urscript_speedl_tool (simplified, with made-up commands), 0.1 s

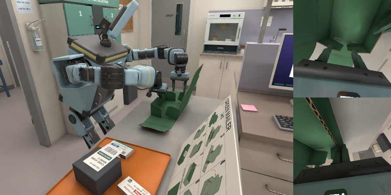R 92 443 1041, 27 82 51, -89 1 45, 3. L 210 411 1068, 1 100 -1, -89 1 45, 62. Base. Camera 506, 0 40 92, 100 1 0

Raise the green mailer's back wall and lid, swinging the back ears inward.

right: speedl(in_tool([0.000, 0.000, 0.000, 0.00, 0.00, 0.00]), a=5)
right: rq_move(254)
left: speedl(in_tool([0.011, 0.055, 0.024, 0.00, 0.00, 0.00]), a=5)
left: rq_move(112)
set_base([0.000, 0.000, 0.00])
